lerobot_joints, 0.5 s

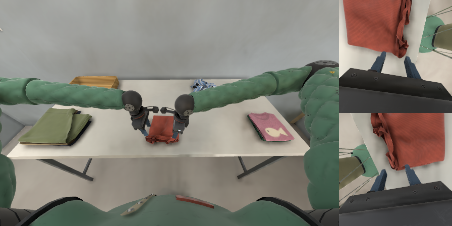R joints 89 39 -105 138 74 -71 17, 472 -27 897, 2 17 -99, 100 -10 1, 51. L joints 89 52 -105 139 79 -70 -9, 486 124 898, -2 -17 -98, -99 12 0, 51. Torso joints 666. Base. Head 0 48. Camera 140 2 1423, 66 0 -75, 0 -100 0
{"right_j1.pos": 88.9, "right_j2.pos": 38.7, "right_j3.pos": -104.9, "right_j4.pos": 138.2, "right_j5.pos": 74.0, "right_j6.pos": -71.0, "right_j7.pos": 17.1, "right_grip.pos": 46, "left_j1.pos": 88.8, "left_j2.pos": 52.3, "left_j3.pos": -104.8, "left_j4.pos": 139.1, "left_j5.pos": 78.9, "left_j6.pos": -70.5, "left_j7.pos": -9.1, "left_grip.pos": 46, "t1.pos": 666.3, "forward.pos": 0.0, "left.pos": 0.0, "turn_left.pos": 0.0, "pan.pos": 0.1, "tilt.pos": 47.9}

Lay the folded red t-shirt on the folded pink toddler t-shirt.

{"right_j1.pos": 90.7, "right_j2.pos": 40.4, "right_j3.pos": -104.1, "right_j4.pos": 127.5, "right_j5.pos": 81.0, "right_j6.pos": -68.8, "right_j7.pos": 2.7, "right_grip.pos": 50, "left_j1.pos": 90.2, "left_j2.pos": 48.4, "left_j3.pos": -103.6, "left_j4.pos": 128.0, "left_j5.pos": 83.7, "left_j6.pos": -69.6, "left_j7.pos": -14.9, "left_grip.pos": 51, "t1.pos": 667.2, "forward.pos": 0.0, "left.pos": 0.0, "turn_left.pos": 0.0, "pan.pos": 0.1, "tilt.pos": 47.8}
